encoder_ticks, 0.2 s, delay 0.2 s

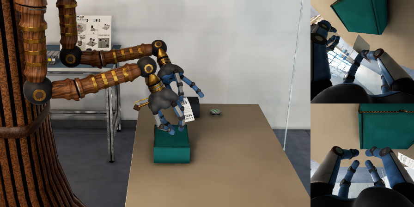R joints 3 -9 -22 112 -11 -79 -28, 559 -93 964, 42 0 -91, 63 71 30, 34, tips 0 -27 179, 26 0 179, 0 27 179, -27 0 179. L joints -5 -7 13 106 46 -81 -69, 581 128 1003, 36 -65 -67, -33 58 -74, 0, tips 0 8 177, 116 0 177, 0 -7 178, -116 0 177. Torso joints 639. Base. Camera 518 -1684 1702, -3 93 -37, 100 3 0
2077,1944,1802,3318,1924,1147,1733,34,0,-27,179,26,0,179,0,27,179,-27,0,179,1996,1970,2198,3253,2576,1126,1264,0,0,8,177,116,0,177,0,-7,178,-116,0,177,639,0,0,2048

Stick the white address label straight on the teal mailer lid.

2077,1944,1802,3318,1924,1147,1732,34,0,-27,179,26,0,179,0,27,179,-26,0,179,1974,2013,2185,3173,2642,1044,1126,0,0,1,173,116,0,177,0,6,170,-116,0,177,639,0,0,2048
